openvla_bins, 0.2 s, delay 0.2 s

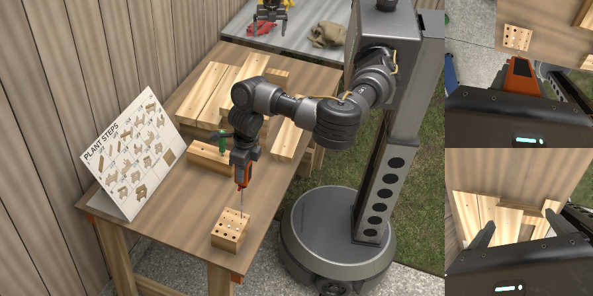R 194 -477 1957, 0 72 70, 100 -3 4, 106. L 62 73 1384, 1 72 70, 42 -63 65, 42. Base. Camera 1338, 0 -72 -70

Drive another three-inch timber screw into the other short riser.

128 128 128 128 128 128 245 126 90 145 128 128 128 60 128 128 128
